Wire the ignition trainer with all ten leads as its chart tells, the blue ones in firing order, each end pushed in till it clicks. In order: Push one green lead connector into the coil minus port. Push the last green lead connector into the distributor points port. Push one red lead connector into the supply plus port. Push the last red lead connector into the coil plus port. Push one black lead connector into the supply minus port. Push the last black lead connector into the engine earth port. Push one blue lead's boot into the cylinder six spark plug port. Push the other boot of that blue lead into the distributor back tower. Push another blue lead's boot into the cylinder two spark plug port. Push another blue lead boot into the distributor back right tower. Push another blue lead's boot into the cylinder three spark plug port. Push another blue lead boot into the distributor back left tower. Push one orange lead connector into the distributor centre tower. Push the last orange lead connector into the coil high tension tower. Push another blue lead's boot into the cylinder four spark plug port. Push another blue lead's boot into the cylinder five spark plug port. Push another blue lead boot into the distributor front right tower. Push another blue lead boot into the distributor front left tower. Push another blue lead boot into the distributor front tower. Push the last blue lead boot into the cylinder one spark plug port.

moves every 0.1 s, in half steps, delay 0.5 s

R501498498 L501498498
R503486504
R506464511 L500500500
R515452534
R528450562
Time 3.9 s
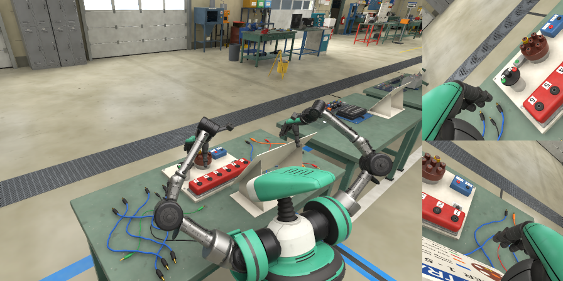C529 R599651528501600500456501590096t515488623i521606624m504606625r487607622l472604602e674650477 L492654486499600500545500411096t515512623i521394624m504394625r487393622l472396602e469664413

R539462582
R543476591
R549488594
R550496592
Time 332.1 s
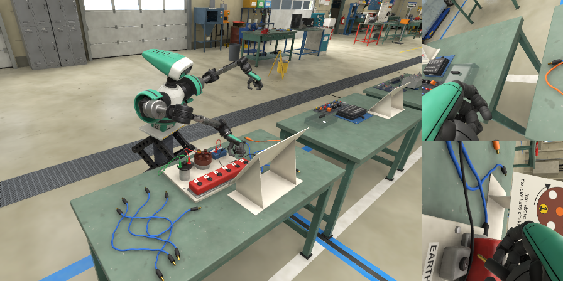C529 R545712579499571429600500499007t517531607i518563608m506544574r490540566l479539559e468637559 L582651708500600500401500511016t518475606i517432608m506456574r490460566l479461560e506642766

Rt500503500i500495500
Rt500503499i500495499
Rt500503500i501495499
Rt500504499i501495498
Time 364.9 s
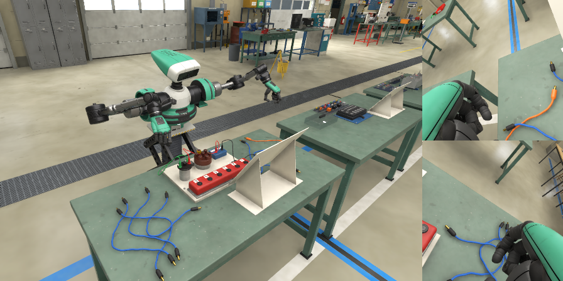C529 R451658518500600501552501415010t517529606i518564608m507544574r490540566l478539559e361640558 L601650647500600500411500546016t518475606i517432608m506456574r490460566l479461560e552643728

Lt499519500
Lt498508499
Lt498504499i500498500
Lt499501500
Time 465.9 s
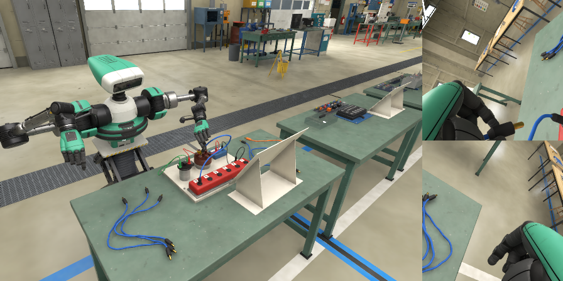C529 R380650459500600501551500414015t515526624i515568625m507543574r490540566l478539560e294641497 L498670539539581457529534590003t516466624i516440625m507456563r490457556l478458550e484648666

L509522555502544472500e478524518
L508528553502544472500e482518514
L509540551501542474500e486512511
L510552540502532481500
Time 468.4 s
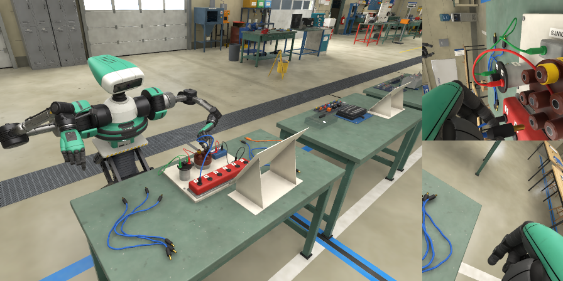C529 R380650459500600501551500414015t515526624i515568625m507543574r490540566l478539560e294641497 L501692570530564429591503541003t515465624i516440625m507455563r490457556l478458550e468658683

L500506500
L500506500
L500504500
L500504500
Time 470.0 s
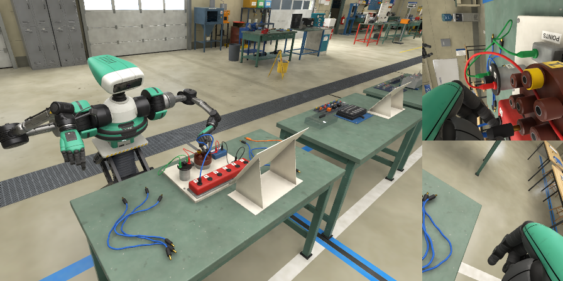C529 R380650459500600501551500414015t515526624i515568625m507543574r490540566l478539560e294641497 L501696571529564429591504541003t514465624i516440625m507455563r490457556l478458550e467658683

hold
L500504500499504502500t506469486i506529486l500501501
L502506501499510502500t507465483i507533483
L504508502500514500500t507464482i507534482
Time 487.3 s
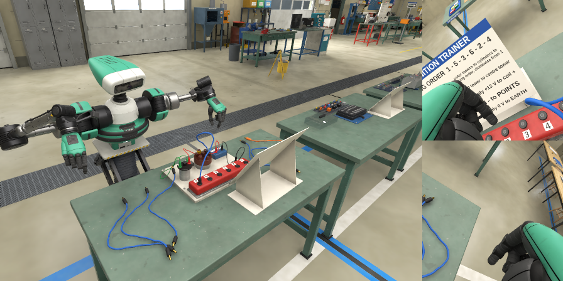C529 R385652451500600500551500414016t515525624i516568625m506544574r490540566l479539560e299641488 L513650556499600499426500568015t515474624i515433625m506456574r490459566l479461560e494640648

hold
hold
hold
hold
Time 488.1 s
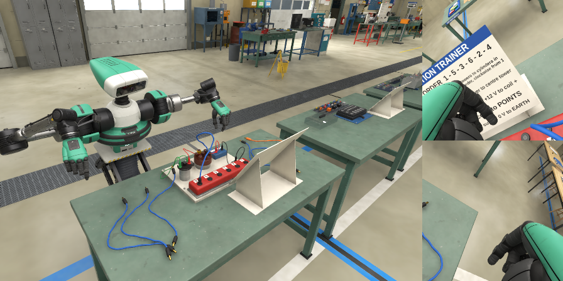C529 R389652446500600500551500414016t515525624i516568625m506544574r490540566l479539560e301641484 L516650550499600499426500568015t515474624i515433625m506456574r490459566l479461560e496640644

L520536416483486508500
L515542408481484507500
L509544405481484507500
L504546407481484509500
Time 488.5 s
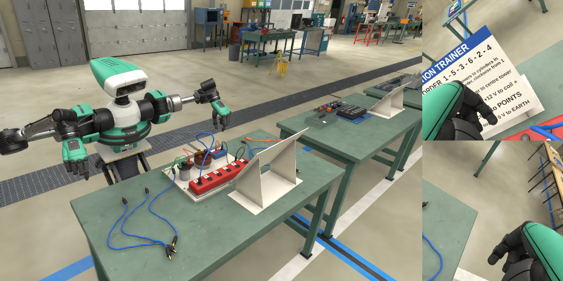C529 R388651446500600500551500414016t515525624i516568625m506544574r490540566l479539560e301641484 L517651548498600496424501566015t515474624i515432625m506456574r490459566l479461560e497640642

L497548408482484509500e513504440
L488550408483484508500e510504441
L481550409481484507500e507506437
L473550412481486507500
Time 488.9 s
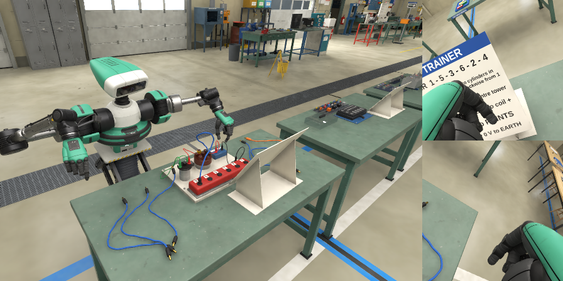C529 R388652446500600500551500414016t515525624i516568625m506544574r490540566l479539560e301641484 L520659530493599484418503557015t515474624i515432625m506456574r490459566l479461560e501640631

L465550415483486508500
L460552417483486508500
L454554419484486506500
L450552423486486507500e491520430
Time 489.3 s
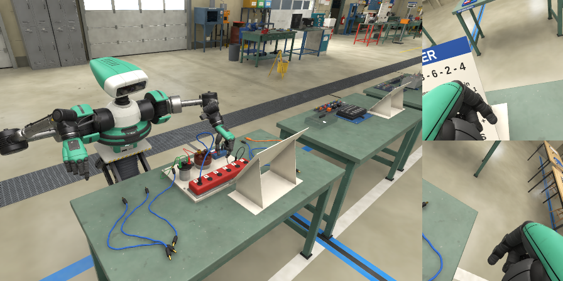C529 R388652446500600500551500414016t515525624i516568625m506544574r490540566l479539560e301641484 L519670510490595471412504546015t515474624i515432625m506456574r490459566l479461560e503641618

L445552425486486507500e486520427
L439550427486486507500e481526427
L438552431487488505500e477530427
L436552434489488506500e472532429
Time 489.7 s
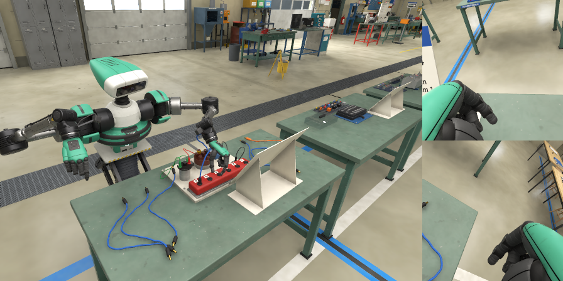C529 R388652446500600500551500414016t515525624i516568625m506544574r490540566l479539560e301641484 L512681491488591459407504537015t515474624i515432625m506456574r490459566l479461560e503646603

L433552435489490506500e467534429
L430552438489490506500e462534431
L431556441489490504500e455538432
L432558443489490504500e448538436
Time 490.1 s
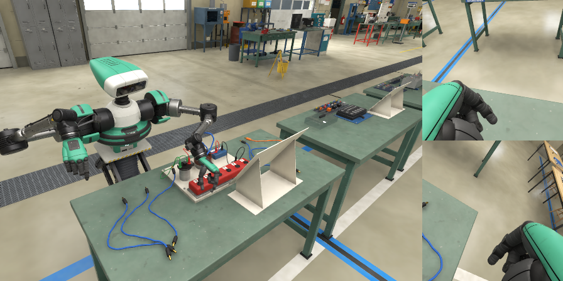C529 R388651446500600500551500414016t515525624i516568625m506544574r490540566l479539560e301641484 L500692474489586450404503527015t515474624i515432625m506456574r490459566l479461560e499651587

L433564449491492505500e446540441
L444562458494494504500e450538452
L459558470e457534464
L477546483497498501500e470524479
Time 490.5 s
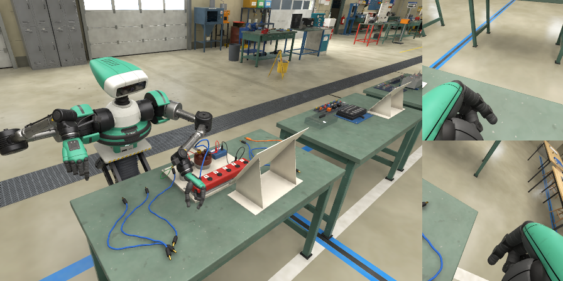C529 R388652446500600500551500414016t515525624i516568625m506544574r490540566l479539560e301641484 L486703460489581442402501520015t515474624i515432625m506456574r490459566l479461560e491658572

L490534493
L496518498
hold
hold
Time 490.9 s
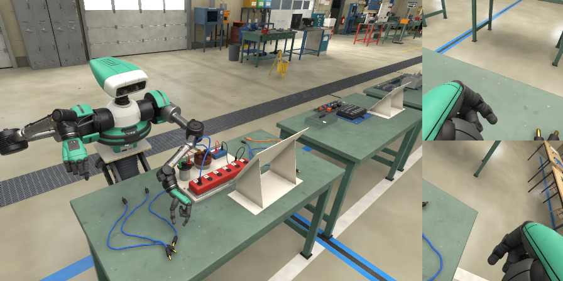C529 R388652446500600500551500414016t515525624i516568625m506544574r490540566l479539560e301641484 L473716450490577437401500515015t515474624i515432625m506456574r490459566l479461560e480666562

hold
hold
hold
L503500499
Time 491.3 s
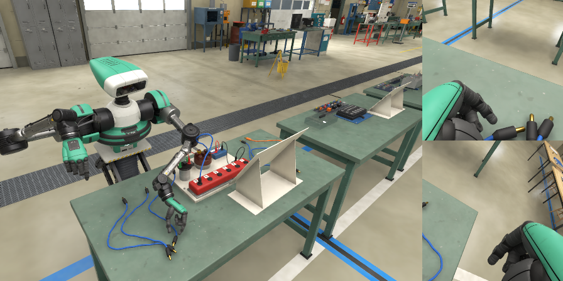C529 R388652446500600500551500414016t515525624i516568625m506544574r490540566l479539560e301641484 L471722448490576436401500515015t515474624i515432625m506456574r490459566l479461560e477669560

L503504495
L503506493
L503506493
L503506493
L503506493
L503508495
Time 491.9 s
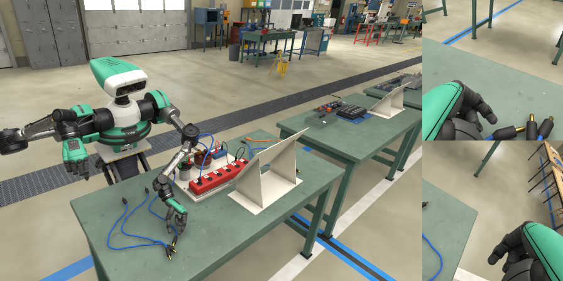C529 R388652446500600500551500414016t515525624i516568625m506544574r490540566l479539560e301641484 L471722447491577436401500515015t515474624i515432625m506456574r490459566l479461560e477669560

L503508495
L502508496
L501508498
L500510500
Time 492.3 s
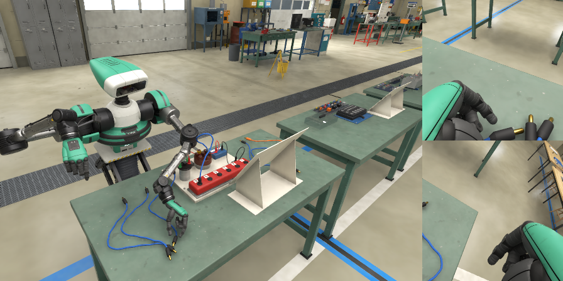C529 R388652446500600500551500414016t515525624i516568625m506544574r490540566l479539560e301641484 L472724445490577436401500515015t515474624i515432625m506456574r490459566l479461560e476670559

L499510502
L499510502
L500510500
L500500500t500501500
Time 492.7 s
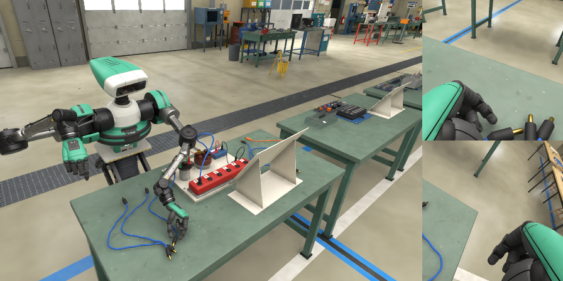C529 R388652446500600500551500414016t515525624i516568625m506544574r490540566l479539560e301641484 L472726445491577436401500515015t515474624i515432625m506456574r490459566l479461560e474671558

hold
hold
hold
hold
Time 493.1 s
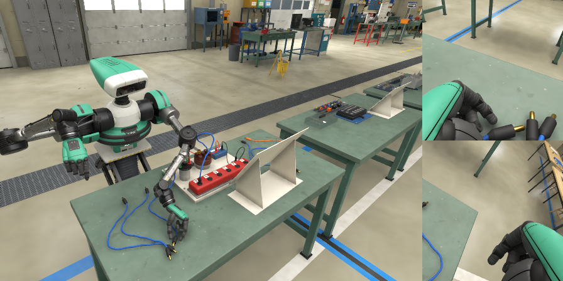C529 R388651446500600500551500414016t515525624i516568625m506544574r490540566l479539560e301641484 L472728445491576436401500515015t515474624i516432625m506456574r490459566l479461560e474672558

Li499499500
hold
L500498500i499499501
L498498499
L498500499
L498504499
L498506499
L497508501
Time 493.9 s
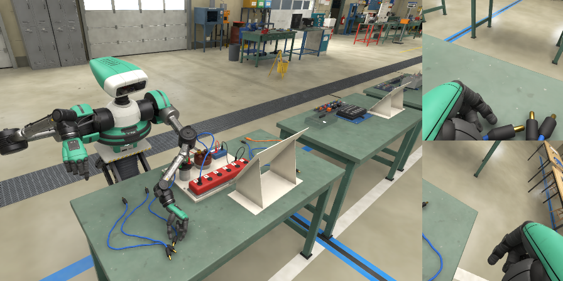C529 R388652446500600500551500414016t515525624i516568625m506544574r490540566l479539560e301641484 L472727445491577436401500515016t515475624i515432625m506456574r490459566l479461560e474672558

hold
L500508500i499501499
Li499503499
Lt500495500i500507499
Lt500496500i500505500
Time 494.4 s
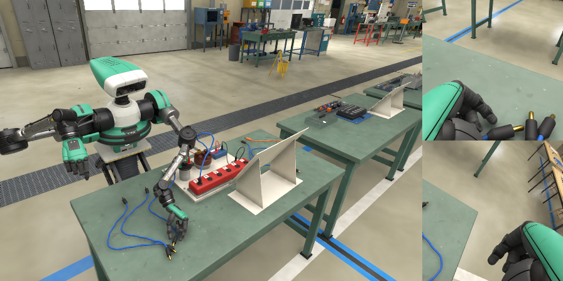C529 R388651446500600500551500414016t515525624i516568625m506544574r490540566l479539560e301641484 L472727445491576436401500514017t515475624i515431626m506456574r490459566l479461560e473672558

L497506501502502501500t500496500i500505500
Lt500496500i500505500
hold
Lt500496500i500506500
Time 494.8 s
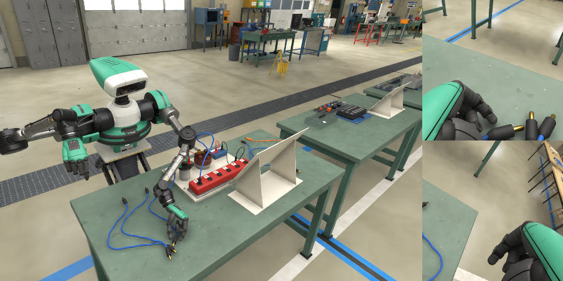C529 R388652446500600500551500414016t515525624i516568625m506544574r490540566l479539560e301641484 L472727444491576436401501514016t515475624i515432625m506456574r490459566l479461560e474672558

Lt500496500i500506500
Li500506500
Lt500496499i500506498
Lt501488496i502514495m500500497r500500498l500499498
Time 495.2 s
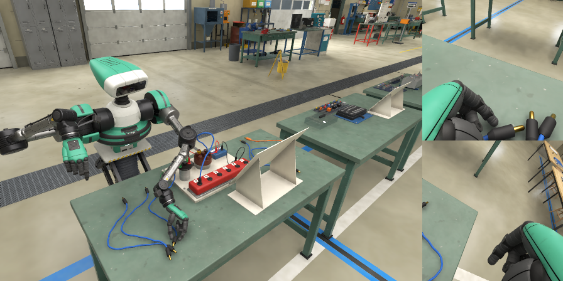C529 R388651446500600500551500414016t515525624i516568625m506544574r490540566l479539560e301641484 L472728445491577436401501515010t515470624i516436626m506456574r490459566l479461560e474672558

Lt502480493i504520491r500500497l500500497
Lt502479492i504520491m500500497l501500497
L498506499t501479492i503522491m500500497r500500497l501500497
Lm500500497r500500497
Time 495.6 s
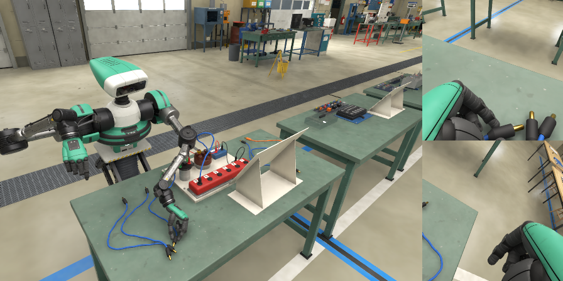C529 R388651446500600500551500414016t515525624i516568625m506544574r490540566l479539560e301641484 L472727445491577436401501515005t515468625i516440627m506456574r490459566l479461560e474672558

Lt501480493m500500497l500500498
Lm500500497r500500497l500500498
L500500500
Lm500500497r500499497l500499498
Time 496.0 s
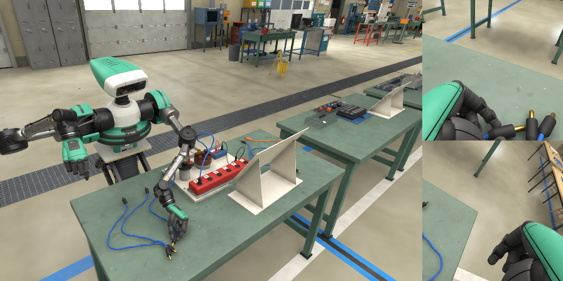C529 R388651446500600500551500414016t515525624i516568625m506544574r490540566l479539560e301641484 L472728445490577436401500515002t516466624i520441626m506456571r490460563l479461557e474672558

hold
Lt503480492m500500497r500499498l500499498
hold
Lt502488497i501513496m500500499
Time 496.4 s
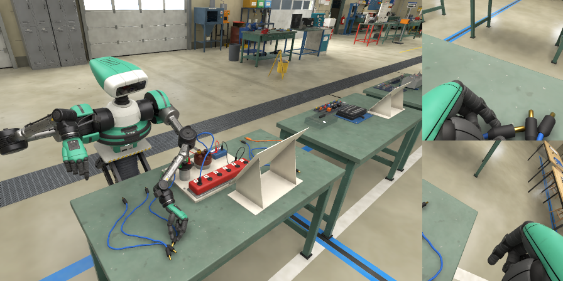C529 R388651446500600500551500414016t515525624i516568625m506544574r490540566l479539560e301641484 L472728445490577436401500515002t516466624i517441626m506456567r490460560l479461554e474672558

Lt500499500i500501500m500500501r500500501l500500501
Lt500501500i500499500
Lt500501500i500499500
Lt500502500i500498500m500500501
Lt500503500i500498500
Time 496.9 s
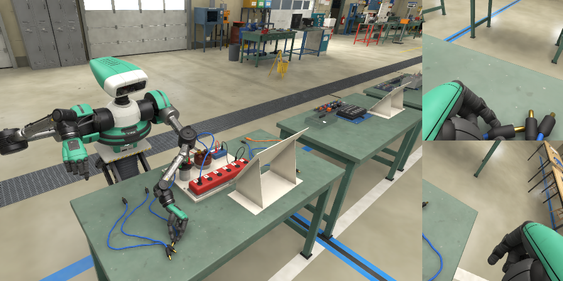C529 R388651446500600500551500414016t515525624i516568625m506544574r490540566l479539560e301641484 L472728445490577437401500515003t516466624i517441626m506456564r490459557l479459551e474672558

Lt499509500i499491499m500501503r500500502l501501502
Lt499509500i498490499m500502504l500501504
Lt499509500i498490499m500502504r500502504l500501503
Lt499506500i497493499m500500506r500502504
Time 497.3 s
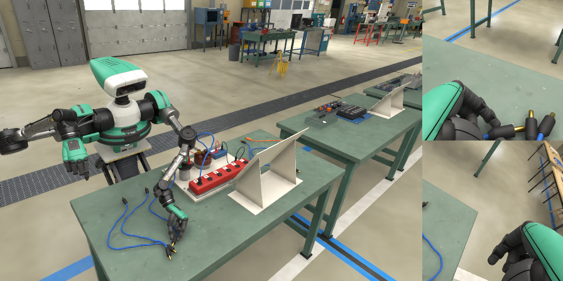C529 R388651446500600500551500414016t515525624i516568625m506544574r490540566l479539560e301641484 L472728445490577437401500515006t516468624i517439626m506456565r490459558l478459552e474672558

Lt499501500i498497500m500499506r500500506l501500504
Lt500493499i500503500m500499504r499499504
Lt501484497i501512498m500499499r499499500l500500501
Lt502478494i503519495m500500497r500500497l500500497
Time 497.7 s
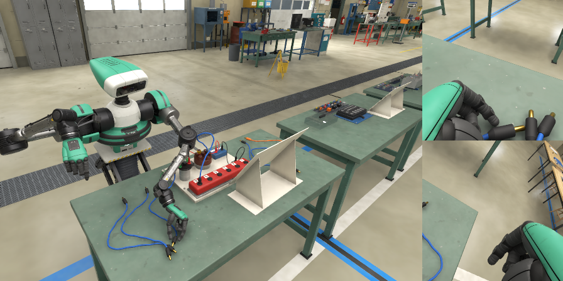C529 R388651446500600500551500414016t515525624i516568625m506544574r490540566l479539560e301641484 L472728445490577437401500515016t515476624i516432625m506457568r490459560l478461555e474672558

Lt502481495i502517495m500500497r500500497l501500497
Lt501490498i501509498m500500497r500500497l501499497
Lt500499501i500501501m500500497r500500497l501499498
L500498500t499505502i499495502m500500497l500500498
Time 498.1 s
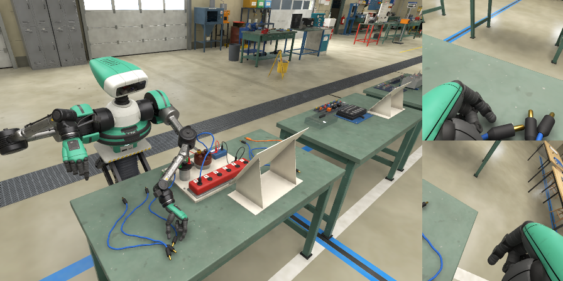C529 R388651446500600500551500414016t515525624i516568625m506544574r490540566l479539560e301641484 L472728445490577437401500515017t515475624i515430625m506457574r490460566l479461559e474672558

Lt499506501m500500497r500500497l500500498
Lt500501501i499499501m500499499r500499499l500500499
Lt500506501i499497501m500500501r500499501l500500501
Lm500500504r500499503l500500503
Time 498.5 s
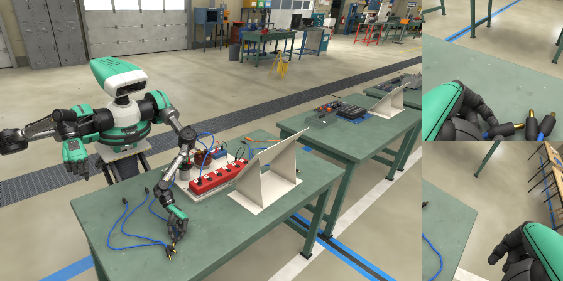C529 R388652446500600500551500414016t515525624i516568625m506544574r490540566l479539560e301641484 L472728445490577437401500515002t516465622i516439624m506457570r490460562l479460555e474672558

Lt500505500i500495500r500500503l500501503
hold
L501504498i499495500m500500502r500500502l500500502
L500506500t500501500m500500502r500500502l500500502
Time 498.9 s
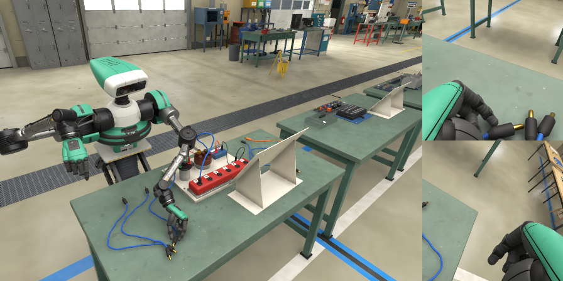C529 R388651446500600500551500414016t515525624i516568625m506544574r490540566l479539560e301641484 L472728445490577437401500515008t515469624i515436625m507456567r490460559l479460553e474672558

L500508500m500500502
L500510500i499496501m500500502r500500502l500500502
Li499495501
Lt499496501i499502501l501500501
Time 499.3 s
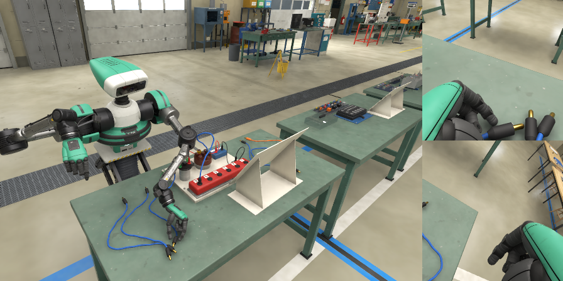C529 R388652446500600500551500414016t515525624i516568625m506544574r490540566l479539560e301641484 L472728445490577437401500515014t515474624i516433625m507457571r490459563l478461557e474672558

Lt499496500
Lt499495500i499504500
Lt500494500i500506500
L498512499
Lt499495500i500506500
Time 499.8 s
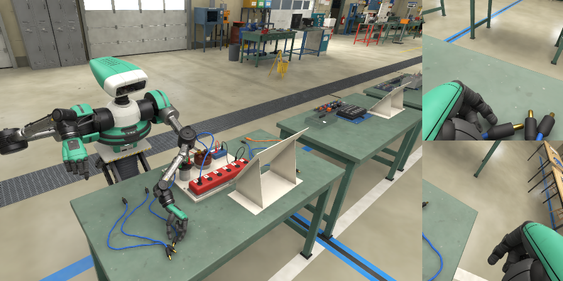C529 R388651446500600500551500414016t515525624i516568625m506544574r490540566l479539560e301641484 L472728444491576436401501515015t516474624i516432625m507457573r490459566l478461559e473672558

Lt499494500i500507500
Lt499494499i500508499
Lt499497499i500505499
Lt500490496i501513495m500500499r500500499l500500499
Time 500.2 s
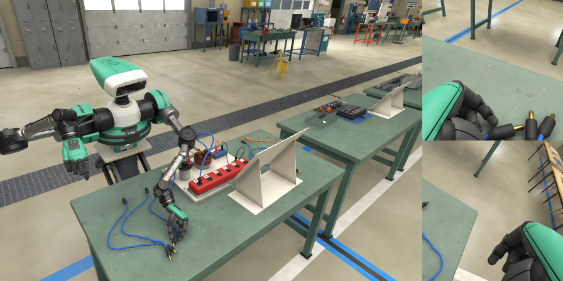C529 R388651446500600500551500414016t515525624i516568625m506544574r490540566l479539560e301641484 L472728444491576436401501515008t516469625i516436626m507457574r490459566l479461560e473672558

Lt501482493i503521492m500500497r500500497l500500497
Lt502478491i504524490
Lm500500497r500500497l501500497
Lm500500497r500500497l501499498
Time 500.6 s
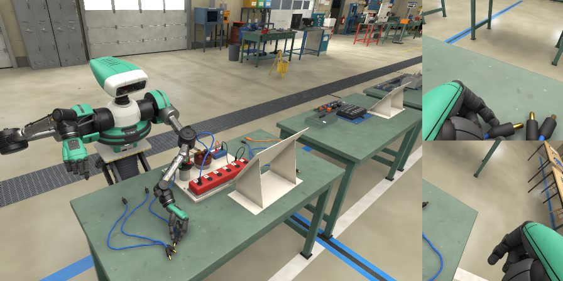C529 R388651446500600500551500414016t515525624i516568625m506544574r490540566l479539560e301641484 L472727445491576436401501515003t516465625i516438627m507457574r490459566l479461560e473672558

Lm500500497l501499498
Lt501481493i495524490m500500497r499500497l500500498
hold
Lt502481493i494524489m500500497r500499497l500500498
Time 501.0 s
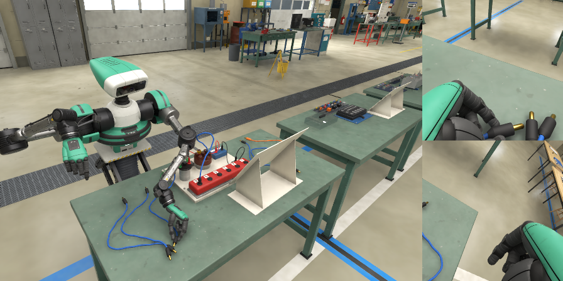C529 R388651446500600500551500414016t515525624i516568625m506544574r490540566l479539560e301641484 L472728445491576436401501515000t517463624i521439626m507457571r490459563l479461557e473672558

Lt503481492i492524488m500500497r500499497l500499498
Lt504481492
Lt505481493i499524490m500499498r500499498l500499499
hold
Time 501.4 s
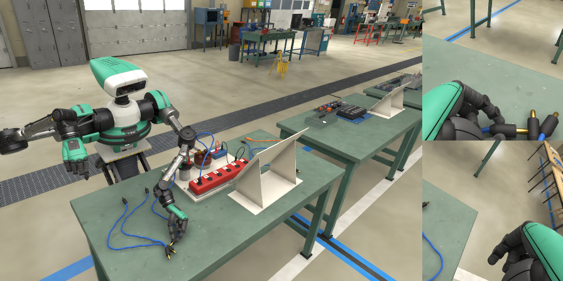C529 R388651446500600500551500414016t515525624i516568625m506544574r490540566l479539560e301641484 L472728445490576436401500515000t517463624i527440626m507457567r490459560l479460554e473672558

Lt504478492i502521492m500499499r500499499l500499499
L497508501t502485495i501514495
L497504501t500497499i501504499l500501500
L499504502t499501500i501500500m500501501r500501500l500501501
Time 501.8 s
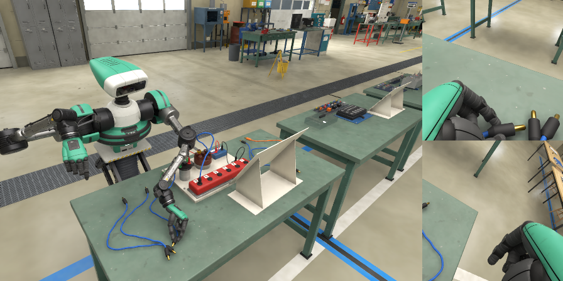C529 R388651446500600500551500414016t515525624i516568625m506544574r490540566l479539560e301641484 L472728444491576436401500515002t517465624i517440626m507456564r490459557l479459552e473672558

L500502500t499502500i501499500
Lt499501500i500498500
Lt500501499i500497500
Lt499506499i499492500m500500502r500501502l501500502
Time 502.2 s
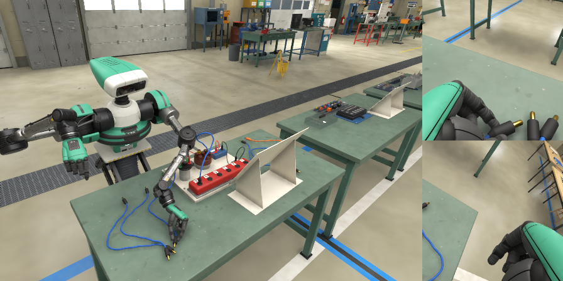C529 R388651446500600500551500414016t515525624i516568625m506544574r490540566l479539560e301641484 L472728444491576436401501515003t519465624i516440626m507455563r490458556l478458551e473672558

Lt498508499i499490499m500500506r500501504
Lt498506500i498490500r500501507l501501505
Lt498502500i497492500m500500506l500501503
L500500500500498500500m499500505r500500504l500500503
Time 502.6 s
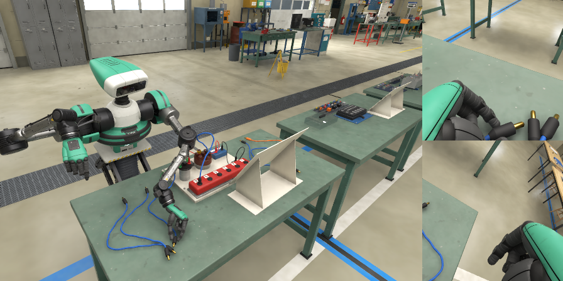C529 R388651446500600500551500414016t515525624i516568625m506544574r490540566l479539560e301641484 L472728444491577437401500515006t518468625i517439626m507456564r490459556l478459552e473672558

L498502499500494500500l500500502
L498504499500492500500r500500502
L498504499500490500500
L498504499502492501500i499499501m500500501r500500502l500500501
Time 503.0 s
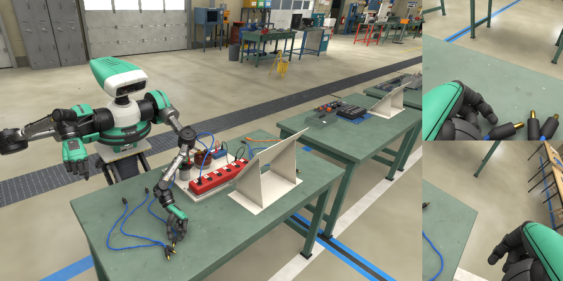C529 R388651446500600500551500414016t515525624i516568625m506544574r490540566l479539560e301641484 L472728444490577437401500515017t516475624i516431625m507456569r490460562l479460556e473672558

hold
Li499500501
Li499499500l501501501
Lt500497500i500505500
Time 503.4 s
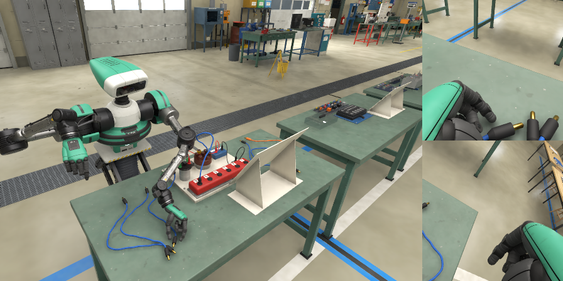C529 R388651446500600500551500414016t515525624i516568625m506544574r490540566l479539560e301641484 L472727444493576436401501511017t515475624i515429625m506457573r490460565l478460558e471672557

Li500506500
Lt500497500
Lt499497501i500507500
Li500507499
Lt499496500i500507499
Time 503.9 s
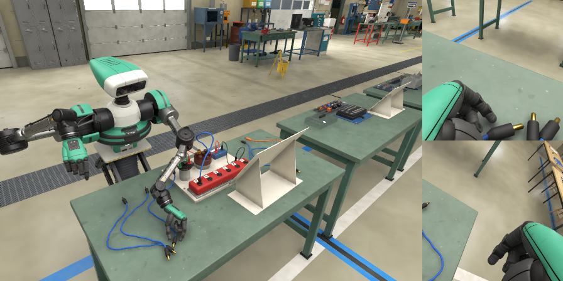C529 R388651446500600500551500414016t515525624i516568625m506544574r490540566l479539560e301641484 L472727444495577436400501509016t515474624i515429625m506457574r490460566l479461560e471672556

Lt500494500i500507500
Li500505500
L500504500500498500500t500497500i500501500
Lt500493497i501507497m500500499r500500499l500500499
